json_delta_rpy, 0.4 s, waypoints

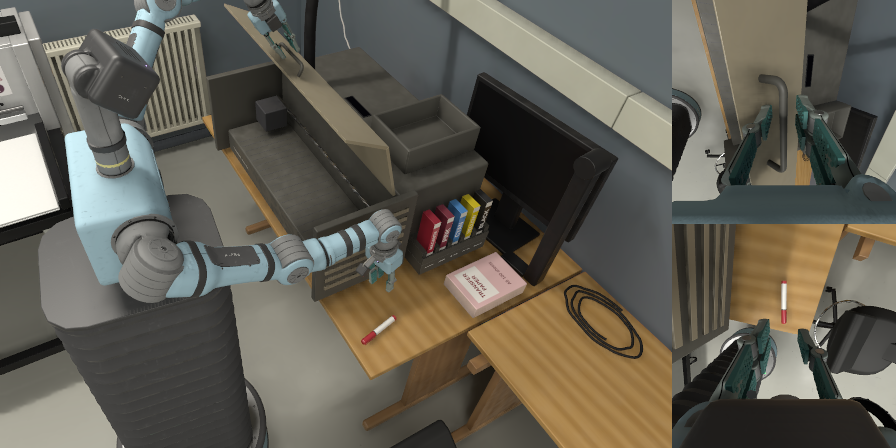R 570 -133 985, 13 5 -99, 34 -94 0, 36. L 521 483 1323, 46 6 -88, 88 11 47, 30. Camera 74 -864 2112, 29 62 -73, 92 -38 5

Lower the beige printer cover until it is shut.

{"right": {"position": {"x": 0.2, "y": -0.2, "z": 0.0}}, "left": {"position": {"x": 0.9, "y": -0.1, "z": -0.7}, "rotation": {"roll": 0.1, "pitch": 0.0, "yaw": 0.0}, "grip": 0.00}}
